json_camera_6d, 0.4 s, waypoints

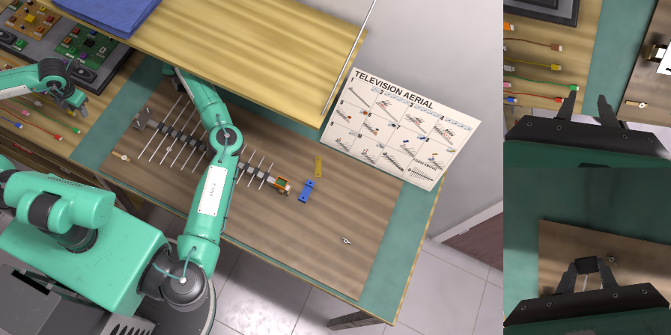R -244 -291 1493, -4 40 92, 100 10 0, 39. L -576 -189 1386, -3 39 92, 89 42 -15, 40. Base. Camera 1343, 4 -40 -92
{"right": {"position": [-0.244, -0.291, 1.493], "rotation": [0.088, -0.911, 0.403, 0.995, 0.097, 0.002], "gripper": 0.039}, "left": {"position": [-0.576, -0.189, 1.386], "rotation": [0.448, -0.818, 0.360, 0.894, 0.424, -0.147], "gripper": 0.040}, "base": [0.000, 0.000, 0.000]}

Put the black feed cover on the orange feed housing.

{"right": {"position": [-0.186, -0.248, 1.446], "rotation": [0.151, -0.884, 0.443, 0.988, 0.151, -0.034], "gripper": 0.029}, "left": {"position": [-0.576, -0.189, 1.386], "rotation": [0.448, -0.818, 0.360, 0.894, 0.424, -0.146], "gripper": 0.040}, "base": [0.000, 0.000, 0.000]}
